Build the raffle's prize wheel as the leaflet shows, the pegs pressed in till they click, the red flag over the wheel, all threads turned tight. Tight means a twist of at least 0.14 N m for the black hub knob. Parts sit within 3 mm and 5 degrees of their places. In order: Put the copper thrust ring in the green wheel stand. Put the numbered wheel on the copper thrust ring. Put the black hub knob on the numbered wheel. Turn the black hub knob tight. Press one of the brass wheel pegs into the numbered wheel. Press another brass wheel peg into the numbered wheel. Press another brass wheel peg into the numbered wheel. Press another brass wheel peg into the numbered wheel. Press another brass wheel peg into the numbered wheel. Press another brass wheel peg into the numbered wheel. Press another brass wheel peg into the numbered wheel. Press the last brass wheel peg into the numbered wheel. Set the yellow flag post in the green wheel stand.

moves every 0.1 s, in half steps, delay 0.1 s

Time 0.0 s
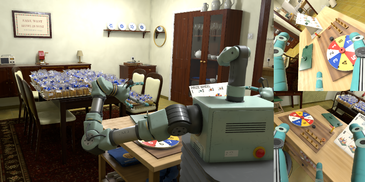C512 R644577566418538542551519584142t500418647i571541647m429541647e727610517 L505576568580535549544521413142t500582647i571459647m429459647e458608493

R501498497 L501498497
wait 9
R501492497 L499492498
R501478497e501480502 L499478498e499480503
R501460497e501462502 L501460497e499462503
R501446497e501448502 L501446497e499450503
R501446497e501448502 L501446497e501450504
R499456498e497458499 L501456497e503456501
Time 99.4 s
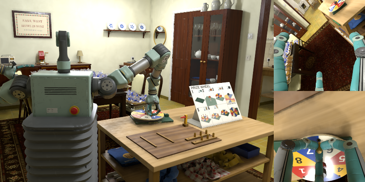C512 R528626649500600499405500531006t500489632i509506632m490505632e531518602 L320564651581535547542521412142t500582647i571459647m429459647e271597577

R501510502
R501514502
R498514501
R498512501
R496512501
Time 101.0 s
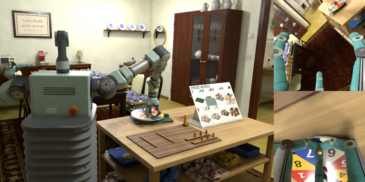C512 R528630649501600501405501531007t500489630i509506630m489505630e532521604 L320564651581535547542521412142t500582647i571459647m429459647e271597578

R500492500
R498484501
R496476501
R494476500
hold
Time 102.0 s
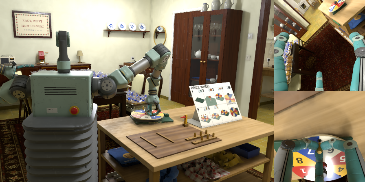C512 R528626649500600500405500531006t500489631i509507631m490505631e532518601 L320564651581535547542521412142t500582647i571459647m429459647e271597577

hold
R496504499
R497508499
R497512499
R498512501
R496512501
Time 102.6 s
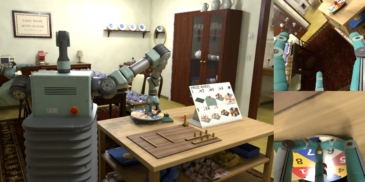C512 R528627649500600500405500531006t500489631i509507631m490505631e532518601 L320564651581535547542521412142t500582647i571459647m429459647e271597577

R496514501
R496516501
R498520501
R498522501
R498524501498500501500t500515488i481487481m521488481
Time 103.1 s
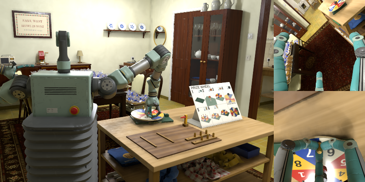C512 R528630649500600501405500531006t500489631i509507631m489506631e532520603 L320564651581535547542521412142t500582647i571459647m429459647e271597577

R498526501t500516486i479486478m523487478
R498526501
hold
R500518500t500516487i479487479m523488479
hold
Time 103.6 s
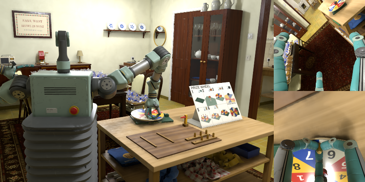C512 R528632649500600500405500531007t500489631i509506631m489505631e532522604 L320564651581535547542521412142t500582647i571459647m429459647e271597578

hold
R500508500
R500498500t500513491i483489485m518490485
R498494501t500504497i493496496m507496496
R497492499t500499500i501500500m499500500
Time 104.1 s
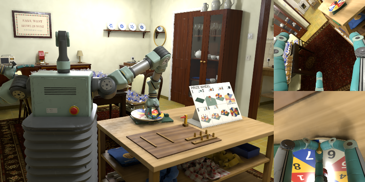C512 R528632649500600500405500531006t500489631i509506631m490505631e532522603 L320564651581535547542521412142t500582647i571459647m429459647e271597578

Rt500498500i502501500m498501500
R496494499t500497500i503502500m497502500
R496482501t500496500i503502500m497502500
R500462500t500495500i505502500m497503500
R510440492t500496501i504501501
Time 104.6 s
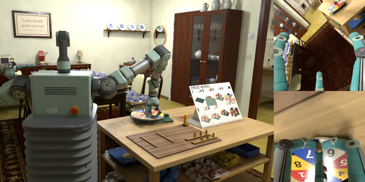C512 R528629649500600500405500531015t500484631i512508631m486507632e532520602 L320564651581535547542521412142t500582647i571459647m429459647e271597577

R524428477i503501501m498502501
R548438454
R570456432
R585480416
R590492412
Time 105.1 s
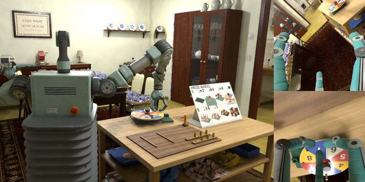C512 R538615639500600500405500531021t500481632i516509632m484509632e533512588 L320564651581535546542521412142t500582647i571459647m429459647e271597577

R592500411
R592502411
R591502409
R591502409
R591502409
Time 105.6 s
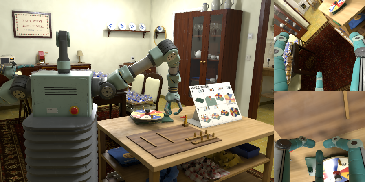C512 R562615615499600500405499531021t500481632i516509632m484509632e537513566 L320564651581535547542521412142t500582647i571459647m429459647e271597577

R592502411
R592508411
R589516414
R579536422
R566552435
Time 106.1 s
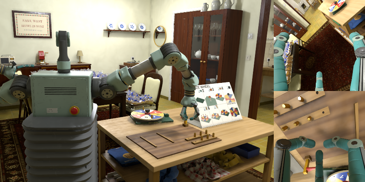C512 R581616597499600500405499531021t500481632i516509632m484509632e539516557 L320564651581535547542521412142t500582647i571459647m429459647e271597578

R544564457
R524564477
R506552494
R497538499
R496520501
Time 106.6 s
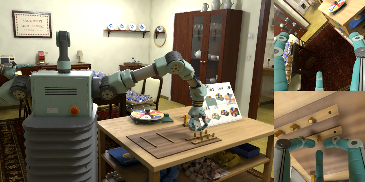C512 R589629589499600500405499531021t500481632i516509632m484509632e544526555 L320564651581535547542521412142t500582647i571459647m429459647e271597578

hold
hold
R497500503
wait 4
R494500502
hold
hold
hold
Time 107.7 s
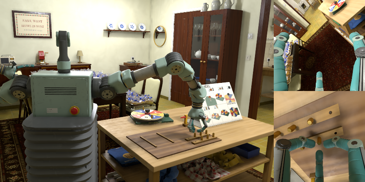C512 R589631589500600500405500531021t500481632i516509632m484509632e544527556 L320564651581535547542521412142t500582647i571459647m429459647e271597578

R496510501
R498522501
R497532503
R497534503t500505500i497498500m503498500e514538497
R497526503i496498500m504498500
R496518501t500505500i496497500m504498500
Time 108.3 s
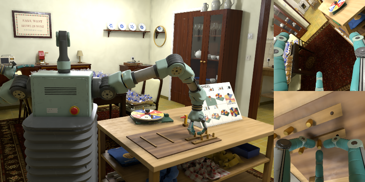C512 R589635589500600500405500531020t500482632i515509632m484509633e546530556 L320564651581535547542521412142t500582647i571459647m429459647e271597578

R496508501t500504500i496497500m504498500
Rt500504500i496497500m504498500
Rt500504500i496498500m504497500
Rt500502498i495498497m505497497
Rt500509492i486492488m514492488
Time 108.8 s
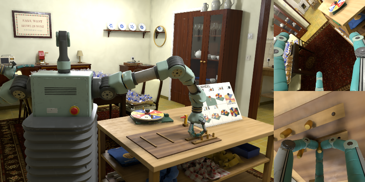C512 R589637589500600500405500531008t500489633i511506633m489506633e546532556 L320564651581535547542521412142t500582647i571459647m429459647e271597578

R496500501t500516486i479488478m521488478
R496490501t500517486i478487477m522487477
R496474501
R497450503
R494430508
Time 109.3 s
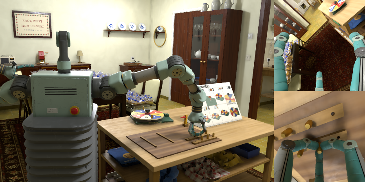C512 R589635589500600500405500531006t500490631i509506632m490506632e545529555 L320564651581535547542521412142t500582647i571459647m429459647e271597578

R484414527
R473408550
R460424579
R450450602
R443478617
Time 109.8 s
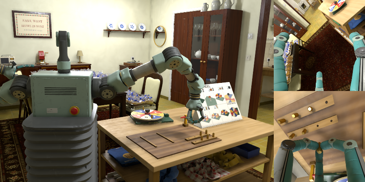C512 R585617596500600500405500531006t500490631i509506632m489506632e541520557 L320564651581535547542521412142t500582647i571459647m429459647e271597578

R440492622
R440500620
R440500620e510528560
R442502619e509532563
R442502621
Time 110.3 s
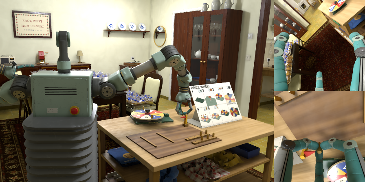C512 R573614623500600499405500531006t500490631i509506632m490506632e541520572 L320564651581535547542521412142t500582647i571459647m429459647e271597578

R442502621
R440500622
R442500621502500499500
R442500621
R442502619
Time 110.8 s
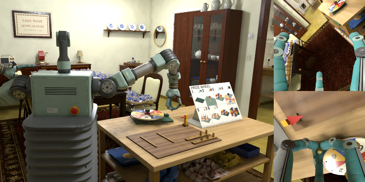C512 R561615650500600499405501531006t500490631i509506632m490506632e539525592 L320564651581535547542521412142t500582647i571459647m429459647e271597577

R442504619
R446514614t500516487i479486478m523488477
R450524602
R466540573
R479550543
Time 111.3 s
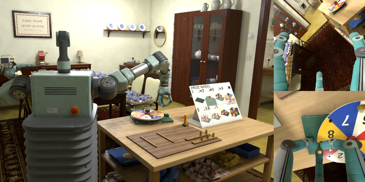C512 R549617676500600499405500531006t500490631i509506632m490506632e529530616 L320564651581535547542521412142t500582647i571459647m429459647e271597577

R491548518
R496536508
R499520503
hold
R496504501
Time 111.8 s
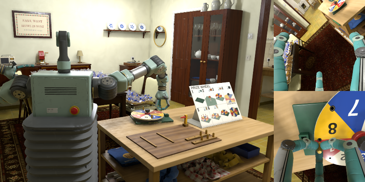C512 R547626682500600500405500531006t500490631i509506632m490506632e526536622 L320564651581535547542521412142t500582647i571459647m429459647e271597577

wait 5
R498502501
hold
hold
R497508499
R497512497
R497514497i479485478
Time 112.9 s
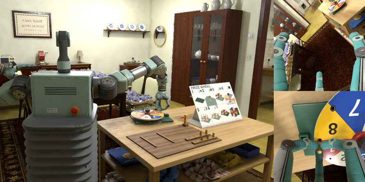C512 R547626681500600500405500531006t500490631i509506632m490506632e527536622 L320564651581535547542521412142t500582647i571459647m429459647e271597577

R498512501
R498512501
R496512501
R496516501
R496520501
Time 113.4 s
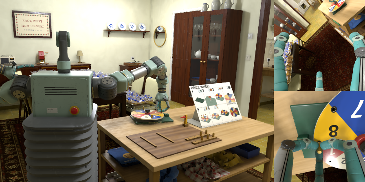C512 R547629681500600500405500531006t500489631i510506632m490506632e527538622 L320564651581535547542521412142t500582647i571459647m429459647e271597577

R498522501
R498524501
R498528501
R498528501
R498524501
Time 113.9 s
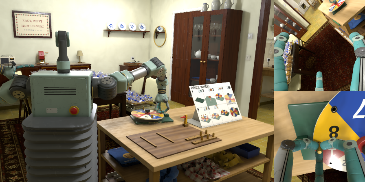C512 R546631681500600500405500531006t500489631i510506632m490506632e527540623 L320564651581535547542521412142t500582647i571459647m429459647e271597577

Ri478487478m522488478
hold
hold
R499510498
R499502498t500513491i482490485m518490485
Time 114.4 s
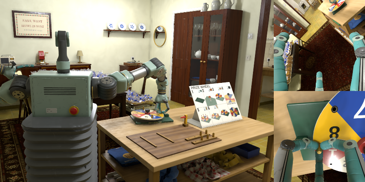C512 R546632681500600501405500531006t500489631i510506631m490505631e527540624 L320564651581535547542521412142t500582647i571459647m429459647e271597578

R499498498t500505497i493496496m507496496
R498494501t500499500i501500500m500501500
Rt500498500i502501500m498501500
R498494501t500496500i503501500m497502500
R497482499t500496499i503502499m497502499
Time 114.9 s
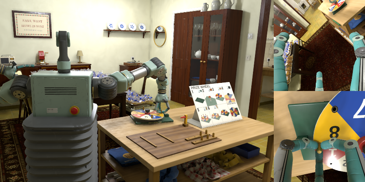C512 R547631681500600500405500531009t500488632i511506632m488506632e527539623 L320564651581535547542521412142t500582647i571459647m429459647e271597577

R497466499t500495500i505503500m496502500
R501442491t500496501i504502501m497502501
R509430476500498500500
R528434440500496500500
R545452404500494500500
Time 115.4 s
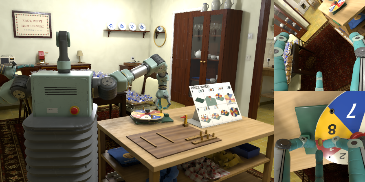C512 R548621679500600500405500531021t500482632i516509632m484509632e527533619 L320564651581535546542521411142t500582647i571459647m429459647e271597577

R556476381498494501500e567482375
R558492374498492501500
R558502372498492501500
R558504372497492499500
R558504372497494499500
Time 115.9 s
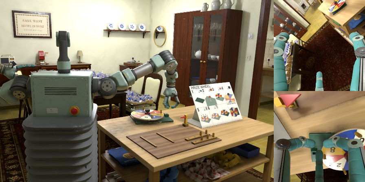C512 R560614654500600501403499526021t500481632i516509632m484509633e539526593 L320564651581535547542521412142t500582647i571459647m429459647e271597577

R558504372497494499500
R559504372497494499500
R562502373497494499500
R562502373497494499500
R562502373497494499500
